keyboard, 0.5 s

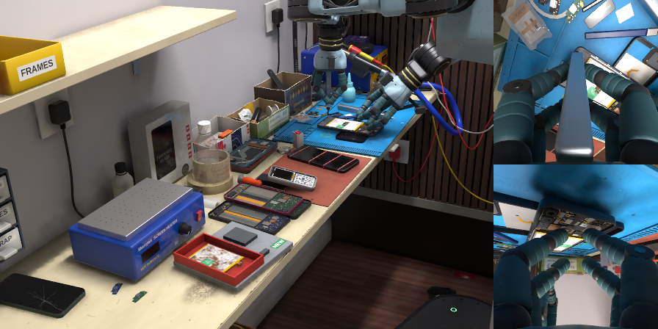R 276 602 1544, -71 70 6, -8 0 -100, 14, tips 19 -15 131, 19 15 131, -19 15 131, -19 -14 131. L 188 563 1619, -3 100 1, 100 3 -2, 7, tips 19 13 130, 19 -10 131, -19 -5 130, -19 6 130. Base. Camera 645, -2 42 91, 100 5 0

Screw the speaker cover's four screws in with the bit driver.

R> z5 L> d16 w14 q63 x7
